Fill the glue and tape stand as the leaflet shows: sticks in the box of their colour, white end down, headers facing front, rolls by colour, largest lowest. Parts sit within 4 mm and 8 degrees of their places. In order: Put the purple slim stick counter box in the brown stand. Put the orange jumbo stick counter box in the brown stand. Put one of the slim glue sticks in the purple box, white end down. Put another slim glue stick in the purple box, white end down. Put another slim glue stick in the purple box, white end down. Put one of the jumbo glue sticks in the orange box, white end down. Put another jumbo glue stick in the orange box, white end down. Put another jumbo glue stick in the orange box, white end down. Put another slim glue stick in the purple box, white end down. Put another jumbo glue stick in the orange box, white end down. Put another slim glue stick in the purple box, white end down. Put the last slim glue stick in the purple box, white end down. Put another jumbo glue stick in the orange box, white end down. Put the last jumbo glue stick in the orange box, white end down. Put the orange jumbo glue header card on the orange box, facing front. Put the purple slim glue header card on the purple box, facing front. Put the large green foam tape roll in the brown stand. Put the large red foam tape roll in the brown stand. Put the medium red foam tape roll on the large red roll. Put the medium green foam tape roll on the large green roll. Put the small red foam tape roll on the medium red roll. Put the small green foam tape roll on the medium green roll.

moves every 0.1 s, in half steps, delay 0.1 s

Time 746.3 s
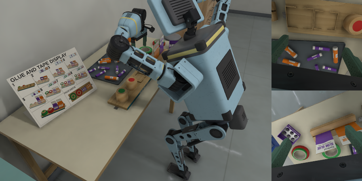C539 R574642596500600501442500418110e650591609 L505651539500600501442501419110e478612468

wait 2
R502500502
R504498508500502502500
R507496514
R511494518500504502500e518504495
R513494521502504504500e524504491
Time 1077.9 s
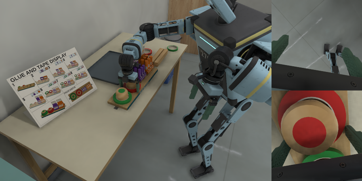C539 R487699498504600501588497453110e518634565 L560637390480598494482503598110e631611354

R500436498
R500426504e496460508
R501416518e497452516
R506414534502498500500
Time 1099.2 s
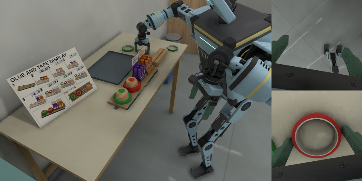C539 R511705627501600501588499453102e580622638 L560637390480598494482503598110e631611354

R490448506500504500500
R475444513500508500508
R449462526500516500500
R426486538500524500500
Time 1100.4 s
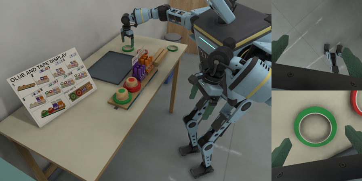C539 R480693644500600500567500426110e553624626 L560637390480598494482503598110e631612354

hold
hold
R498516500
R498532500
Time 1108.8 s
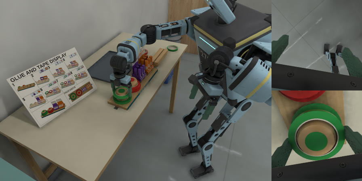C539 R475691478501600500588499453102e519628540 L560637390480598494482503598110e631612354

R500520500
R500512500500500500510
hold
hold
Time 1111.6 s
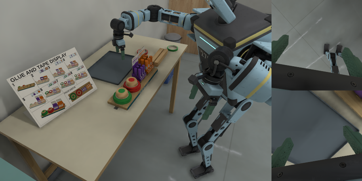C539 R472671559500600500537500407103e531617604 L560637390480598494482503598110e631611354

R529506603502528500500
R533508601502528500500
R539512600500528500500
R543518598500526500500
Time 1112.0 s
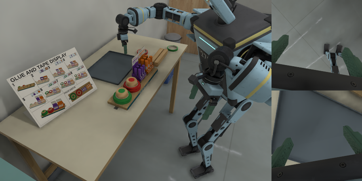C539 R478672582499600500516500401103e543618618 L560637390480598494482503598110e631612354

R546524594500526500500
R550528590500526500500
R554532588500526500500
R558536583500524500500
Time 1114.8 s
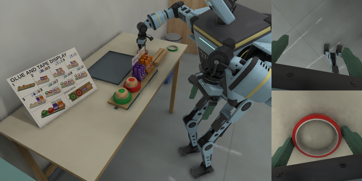C539 R511705627500600500470500405092e581623639 L560637390480598494482503598110e631612354

hold
R500500500500500500497
hold
hold
hold
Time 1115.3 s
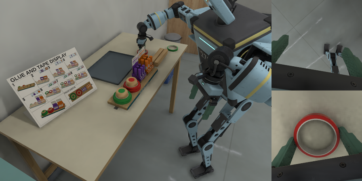C539 R511705627500600500470500405085e581623639 L560637390480598494482503598110e631612354

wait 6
R500480500
R500456498
R505434486500498500500
R511420471500494500500
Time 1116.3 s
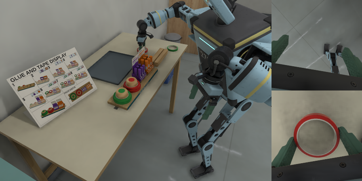C539 R511699626500600500470500405085e583623639 L560637390480598494482503598110e631612354

R516414457500490500500
R519412445500486500500
R521414439500486500500
R521414437500486498500e498504500
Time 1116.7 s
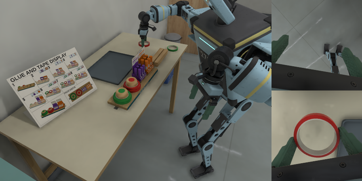C539 R515680616499600500479500402085e588621640 L560637390480598494482503598110e631612354

R519418433500484498500e486506499
R517422427498482500500
R512428419498482500500
R510438411500480498500
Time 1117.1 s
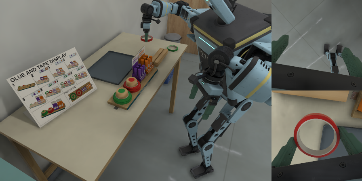C539 R520662601499600500491500400085e586622640 L560637390480598494482503598110e631612354

R504446406500478498500
R499454400498476498500
R495466396498476500500
R491476394500476500500
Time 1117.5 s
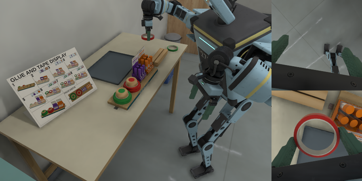C539 R520651580499600500508500400085e571619636 L560637390480598494482503598110e631612354

R487484392500476500500
R485492391498474500500e409482440
R483498391498474500500e415478434
R483500393500476500500
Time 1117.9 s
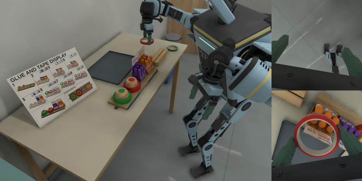C539 R518647557499600500527500404085e551616624 L560637390480598494482503598110e631612354

R483502393500476500500
R483502391498474500500
R483500391498474500500
R481502393498474500500
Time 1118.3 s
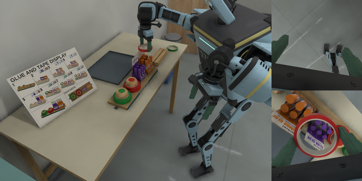C539 R514647533499600500545501411085e533613607 L560637390480598494482503598110e631612354

R479506395500472500500
R475512397500470502500e460494406
R465522406500468502500e470496415
R458530422498464500500e476510425
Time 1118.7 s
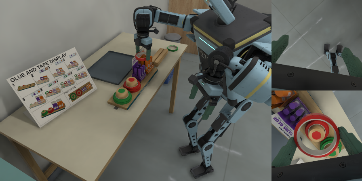C539 R508649510499600501564501423085e522612585 L560637390480598494482503598110e631612354

R450546450500462500500
R443560479500464500500
R442570511498466502500
R447582531498472502500
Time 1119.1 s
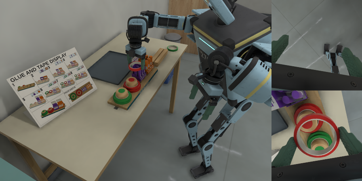C539 R497660500499600500582501443085e518616573 L560637390480598494482503598110e631612354

R465588528500482500500
R483584515500492500500
R494568506e502526506
R498544504
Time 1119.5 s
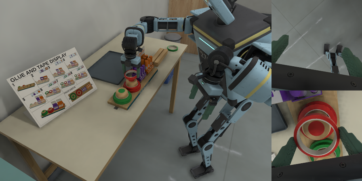C539 R490678505499600500588501453085e518626576 L560637390480598494482503598110e631612354

R500522502
hold
hold
hold
R500506500
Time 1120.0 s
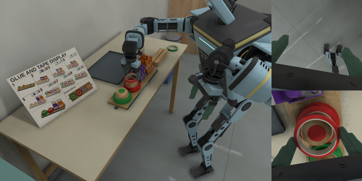C539 R490683505499600500588501453085e519628576 L560637390480598494482503598110e631612354

R500512500
R500514500
R500510500
R502508500
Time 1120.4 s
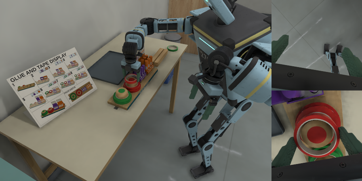C539 R490685505499600500588501453085e519629576 L560637390480598494482503598110e631612354

R502508500
R500508500
R500508500
R500508500
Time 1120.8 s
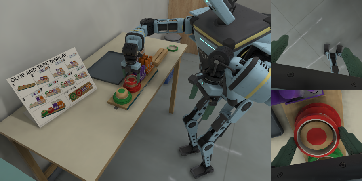C539 R490686505498600500588501453085e519630576 L560637390480598494482503598110e631612354

R500510500
R500512500
R500512500
hold
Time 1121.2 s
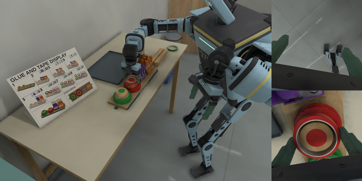C539 R490688505498600500588501453086e519630576 L560637390480598494482503598110e631612354

hold
hold
hold
hold
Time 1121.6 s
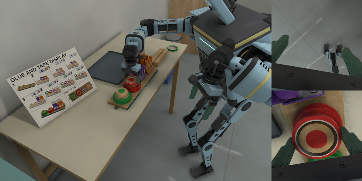C539 R490689505499600500588501453089e519631576 L560637390480598494482503598110e631612354

hold
R500510500500500500504
R500520500
R502520500
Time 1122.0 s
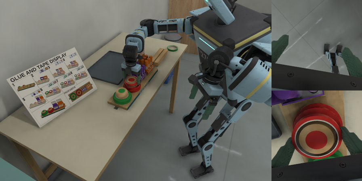C539 R490690505499600500588501453090e519631576 L560637390480598494482503598110e631612354

R502512500500500500512
R500506500
hold
hold
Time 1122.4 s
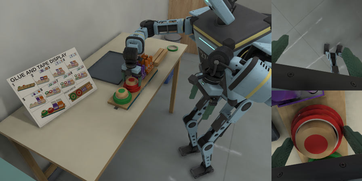C539 R490693505499600500588501453102e519633576 L560637390480598494482503598110e631612354

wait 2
R500478500
R500454502
R499434514e501464512
R501428530502504498500e503460524
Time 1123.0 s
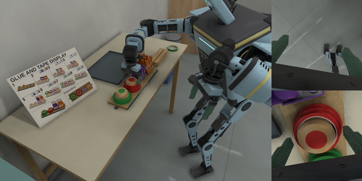C539 R490688505498600500588501453102e519631576 L560637390480598494482503598110e631612354

R503434560502508496500e512466549
R504450590502510494500e523478573
R505454604502510496500e532480583
R511460606504512494500e536482578
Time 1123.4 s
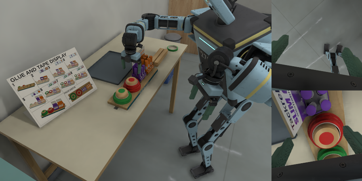C539 R491674518501600501586500448102e522623587 L560637390480598494482503598110e631612354

R515462603504512494500
R519464603504512494500
R527470605506514494500
R531474605506514494500
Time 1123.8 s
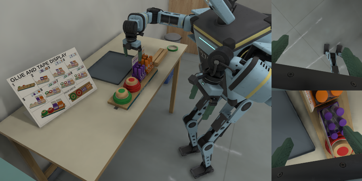C539 R495665541505600502581498441102e531620604 L560637390480598494482503598110e631612354

R537478604504514492500
R543482602504514492500
R547486602506514494500
R551492600506514494500
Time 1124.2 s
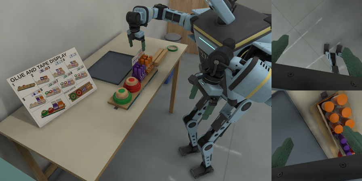C539 R503660564510599504574495433102e544620620 L560637390480598494482503598110e631612354

R555494598506514494500
R559498597506514494500
R561500595506514494500
R562504593506514492500
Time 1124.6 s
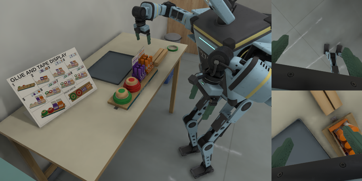C539 R515659585515599506566495425102e562620632 L560637390480598494482503598110e631612354

R566508591506514494500e590504532
R570516589506512494500e595508526
R572524583506512494500e595496518
R574530577506512494500e597476511
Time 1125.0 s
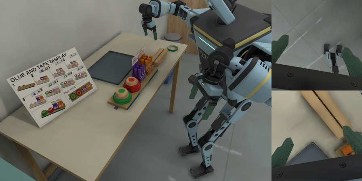C539 R530662605520598508558495418102e583621639 L560637390480598494482503598110e631612354

R578536572506512494500e596458503
R579542568506512496500e594448496
R579548562506512496500e584454490
R579552556506510496500e571470487
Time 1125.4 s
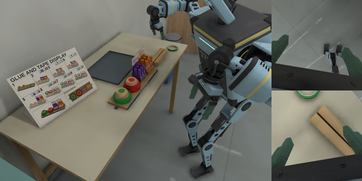C539 R547670622525596510549496413102e605613640 L560637390480598494482503598110e631612354

R580558550506510496500e565482485
R580562546506510496500e561488485
R574558543506508496500e551490488
R566552537504506498500e541492486
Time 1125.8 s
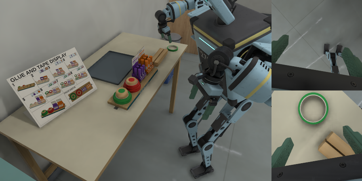C539 R564683633529595512542498409102e620608637 L560637390480598494482503598110e631612354

R551540528504506498500e529496489
R535526518
R516512509
hold
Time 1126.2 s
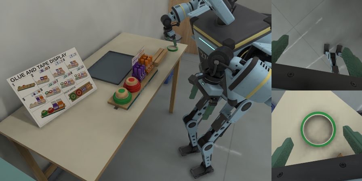C539 R575692639531594513538500408102e627607635 L560637390480598494482503598110e631612354

hold
hold
R500516500
R502534500
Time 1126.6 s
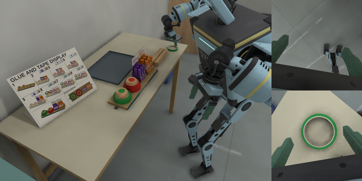C539 R576693639531594513538500408102e627607635 L560637390480598494482503598110e631612354

R502542500
R502544502e484516509
R502538502e486516507
R500530500e488512505
